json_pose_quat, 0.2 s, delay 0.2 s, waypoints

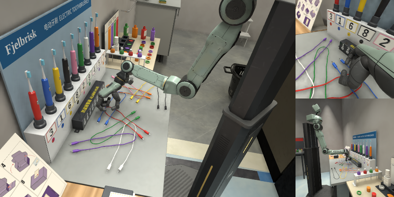R 449 314 49, -33 15 -93, 42 91 -1, 11, tips 22 35 129, 23 78 131, 8 52 90, -13 48 79. Base. Camera -314 815 844, 55 -58 -60, -66 -75 11
{"arm": {"position": [0.449, 0.314, 0.049], "rotation": [0.181, -0.214, -0.959, -0.035], "gripper": 0.011, "thumb": [0.022, 0.035, 0.129], "index": [0.023, 0.078, 0.131], "middle": [0.008, 0.052, 0.090], "ring": [-0.013, 0.048, 0.079]}, "base": [0.000, 0.000, 0.000]}

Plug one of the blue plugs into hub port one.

{"arm": {"position": [0.448, 0.336, 0.041], "rotation": [0.185, -0.203, -0.961, -0.039], "thumb": [0.022, 0.034, 0.128]}, "base": [0.001, 0.000, 0.001]}
